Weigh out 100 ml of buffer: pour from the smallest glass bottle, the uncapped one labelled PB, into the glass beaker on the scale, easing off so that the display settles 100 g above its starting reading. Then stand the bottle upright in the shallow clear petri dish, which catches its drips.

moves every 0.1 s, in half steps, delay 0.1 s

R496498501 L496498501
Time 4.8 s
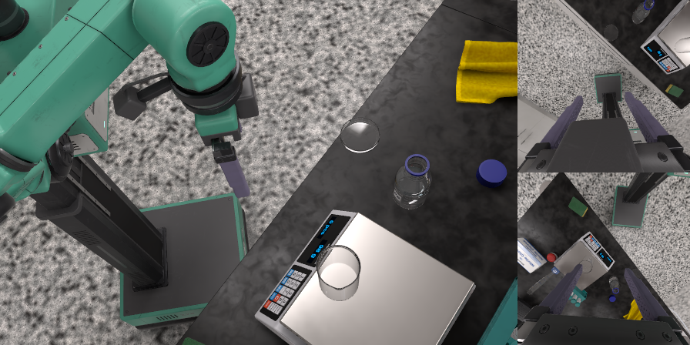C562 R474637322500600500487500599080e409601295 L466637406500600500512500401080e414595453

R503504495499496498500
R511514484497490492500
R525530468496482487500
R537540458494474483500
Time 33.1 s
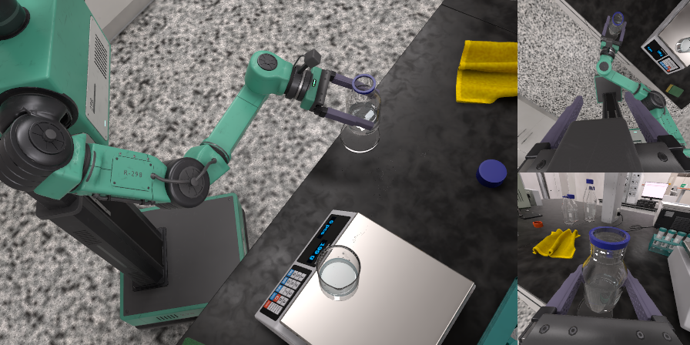C562 R527724393590536477476499403069e433695346 L466637406500600500512500401080e414595453

R496542506
R496528501
hold
R496502499
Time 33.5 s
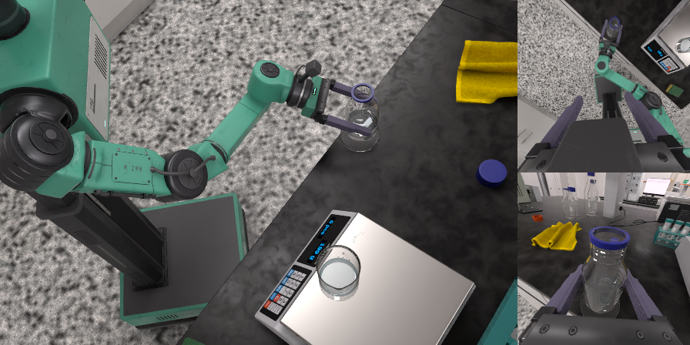C562 R527731395590537478476500403069e433695349 L466637406500600500512500401080e414595453

hold
hold
hold
hold
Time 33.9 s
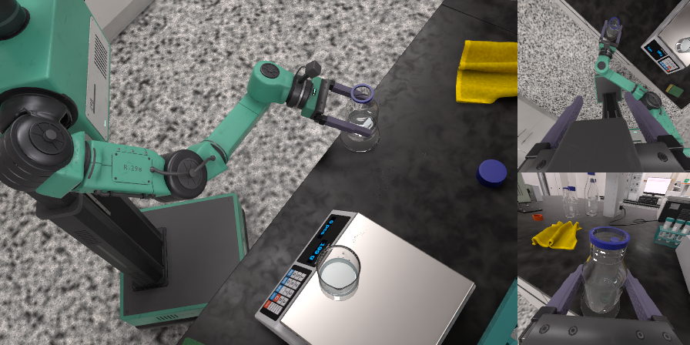C562 R527731395590537478476500403069e432695349 L466637406500600500512500401080e414595453

R499498498
R499498496
hold
hold
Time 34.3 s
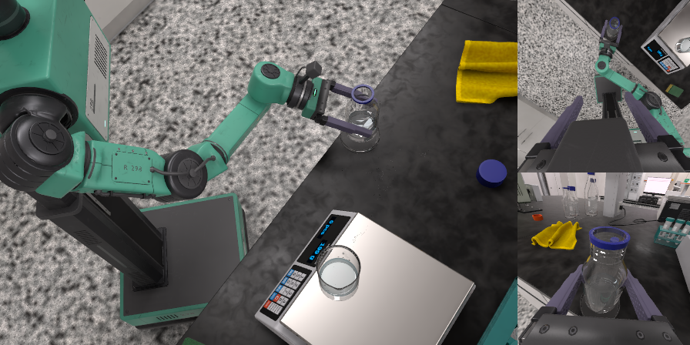C562 R527731394590537478476500403069e433695348 L466637406500600500512500401080e414595453

hold
R496504499
R496512501
R496516501
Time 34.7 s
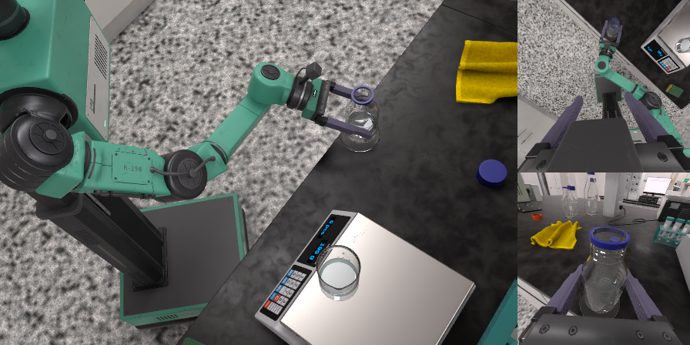C562 R527733394590537478476500403069e432695349 L466637406500600500512500401080e414595453

R496516499
R496516499
R497514499
R497508499
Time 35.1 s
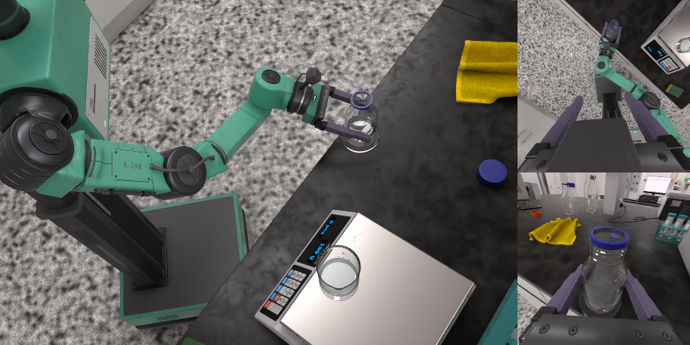C562 R527737394590537478476500403069e432695351 L466637406500600500512500401080e414595453

R497504499
hold
hold
hold
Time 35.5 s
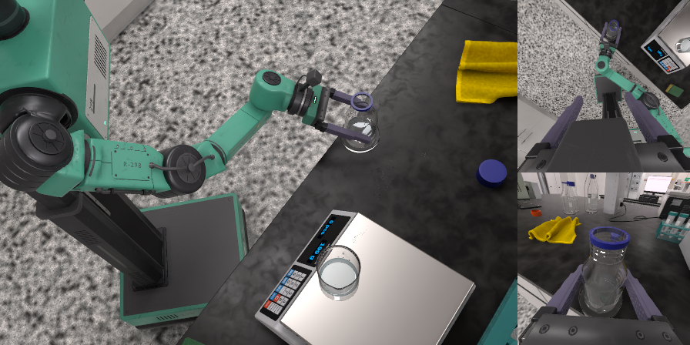C562 R527737394590537478476500403069e432695351 L466637406500600500512500401080e414595453

hold
R497500499500500500511
hold
hold
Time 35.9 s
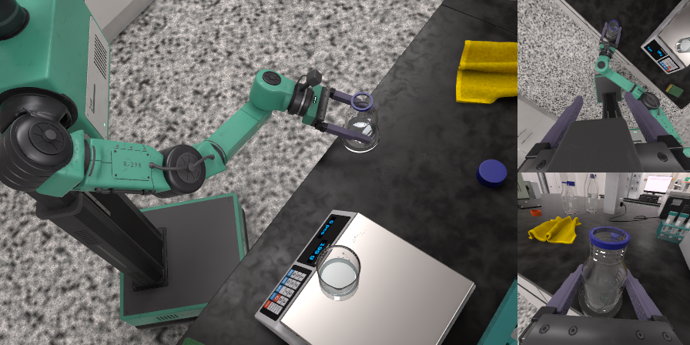C562 R527737394590537478476500403070e432695351 L466637406500600500512500401080e414595453

hold
R496498499
R484496503
R470496506
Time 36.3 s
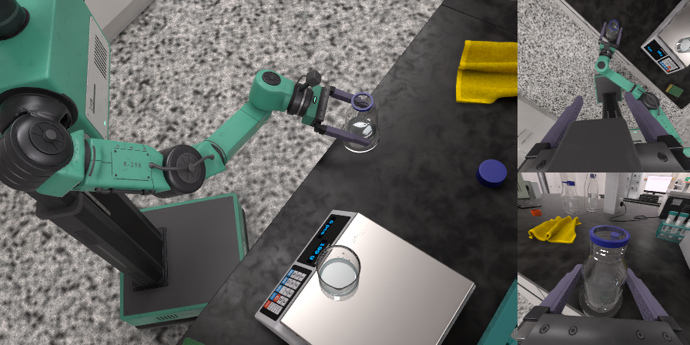C562 R526738394590537478476500403080e432695351 L466637406500600500512500401080e414595453

R454494509
R441488513
R430482517
R426476518
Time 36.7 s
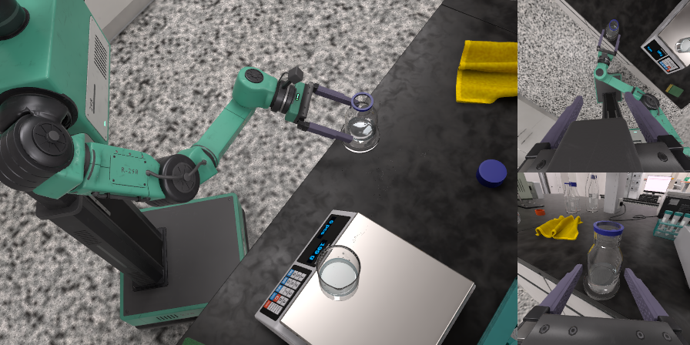C562 R516736397590537478477500403080e428698348 L466637406500600500512500401080e414595453

R432470517
R441466513
R458470508
R472474505
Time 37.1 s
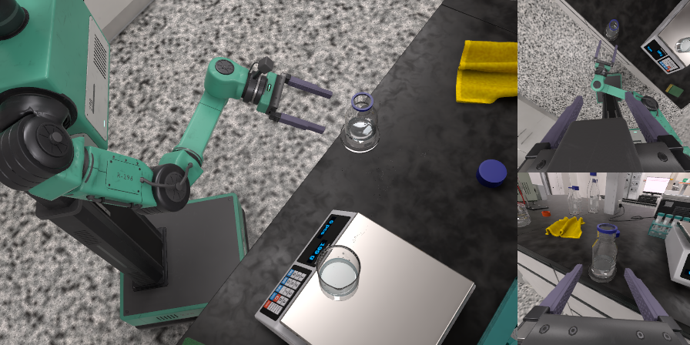C562 R502729400590537478477500403080e422702346 L466637406500600500512500401080e414595453

R486484503
hold
hold
hold
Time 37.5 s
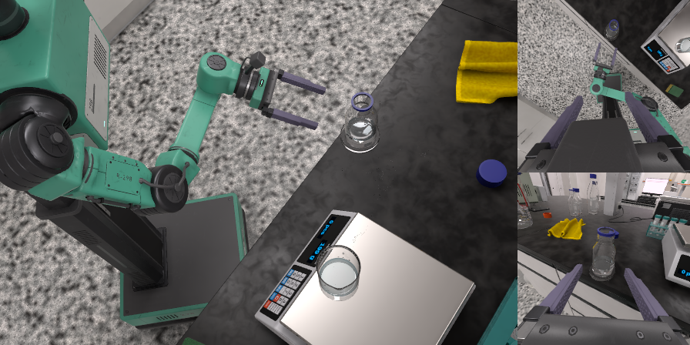C562 R500728401590537478476500403080e422702346 L466637406500600500512500401080e414595453

hold
hold
hold
hold
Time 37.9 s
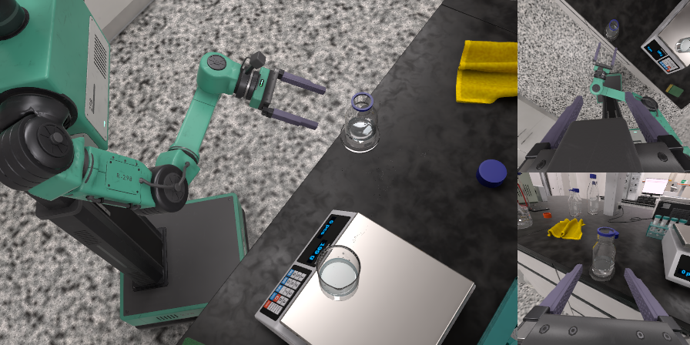C562 R500728401590537478476500403080e422702346 L466637406500600500512500401080e414595453

hold
hold
hold
hold
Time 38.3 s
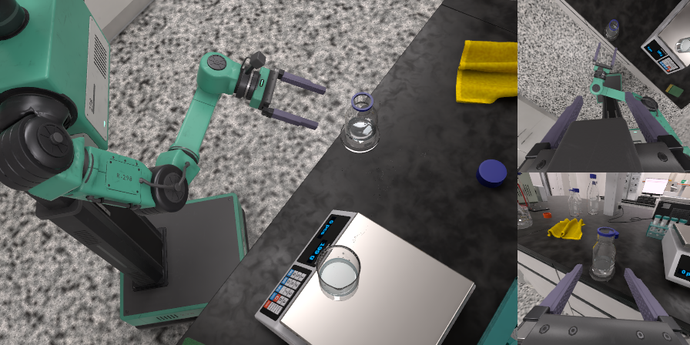C562 R500728401590537478476500403080e422702346 L466637406500600500512500401080e414595453

hold
hold
hold
hold
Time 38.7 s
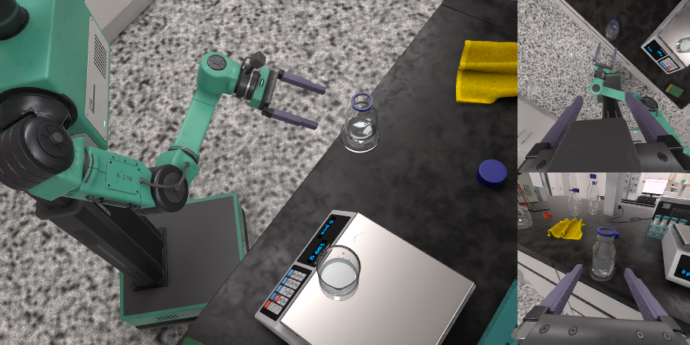C562 R500728401590537478476500403080e422702346 L466637406500600500512500401080e414595453

done
